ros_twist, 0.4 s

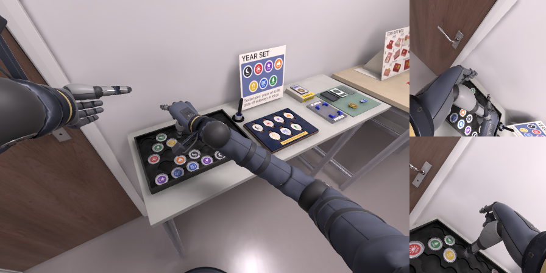R 596 64 1033, 54 39 -75, 61 43 67, 72, tips 15 -12 123, 15 106 124, 6 43 74, -10 40 67, -22 39 60. L 490 175 1212, 75 -55 -37, -40 -82 40, 96, tips 15 12 123, 21 -106 124, 4 -106 125, -13 -107 122, -28 -104 102. Camera 131 -8 1425, 69 -7 -72, -10 -99 0

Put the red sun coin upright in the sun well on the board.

right_twist: {linear: {x: -0.027, y: 0.138, z: -0.068}, angular: {x: -0.42, y: -0.44, z: 0.53}}
right_gripper: {position: 0.072}
right_thumb: {thumb_x: 0.000, thumb_y: 0.000, thumb_z: 0.000}
right_index: {index_x: 0.000, index_y: 0.000, index_z: 0.000}
right_middle: {middle_x: 0.000, middle_y: 0.000, middle_z: 0.000}
right_ring: {ring_x: 0.000, ring_y: 0.000, ring_z: 0.000}
right_little: {little_x: 0.000, little_y: 0.000, little_z: 0.000}
left_twist: {linear: {x: 0.000, y: 0.000, z: 0.000}, angular: {x: 0.00, y: 0.00, z: 0.00}}
left_gripper: {position: 0.096}
left_thumb: {thumb_x: 0.000, thumb_y: 0.000, thumb_z: 0.000}
left_index: {index_x: 0.000, index_y: 0.000, index_z: 0.000}
left_middle: {middle_x: 0.000, middle_y: 0.000, middle_z: 0.000}
left_ring: {ring_x: 0.000, ring_y: 0.000, ring_z: 0.000}
left_little: {little_x: 0.000, little_y: 0.000, little_z: 0.000}
